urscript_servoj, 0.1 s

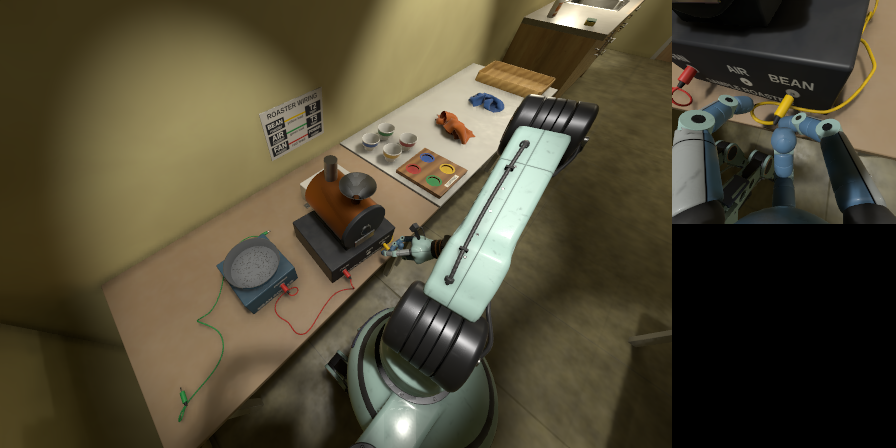R joints 82 57 128 80 58 -57, 182 -260 44, 73 31 -61, -10 -84 -54, 30, tips 0 -47 145, 1 1 140, 18 -10 95. Torso joints 281. Base. Camera 24 160 772, 42 -40 -82, -68 -73 0
servoj([1.4315, 0.9916, 2.2423, 1.3962, 1.0126, -0.9894])
rq_move(201)
set_thumb([0.000, -0.047, 0.145])
set_index([0.001, 0.001, 0.140])
set_middle([0.018, -0.010, 0.095])
set_torso([0.281])
set_base([0.000, 0.000, 0.0000])

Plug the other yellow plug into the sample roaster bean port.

servoj([1.4248, 0.9914, 2.2432, 1.4020, 1.0153, -0.9896])
rq_move(182)
set_thumb([0.000, -0.050, 0.145])
set_index([0.012, -0.006, 0.144])
set_middle([0.018, -0.011, 0.095])
